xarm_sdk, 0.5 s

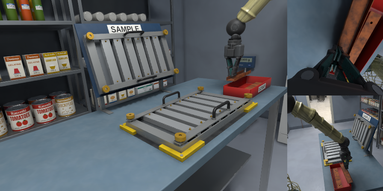R 631 -556 95, 1 0 -100, -95 31 -1, 1. Base. Camera 577 499 295, 48 -83 -29, -87 -48 -8
arm.set_servo_cartesian([631.1, -555.9, 94.9, -179.3, -0.1, -107.8])
arm.set_gripper_position(7)
base.move(0.0, 0.0, 0.0)

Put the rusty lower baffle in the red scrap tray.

arm.set_servo_cartesian([566.8, -518.2, 93.9, -179.7, -0.1, -103.9])
arm.set_gripper_position(0)
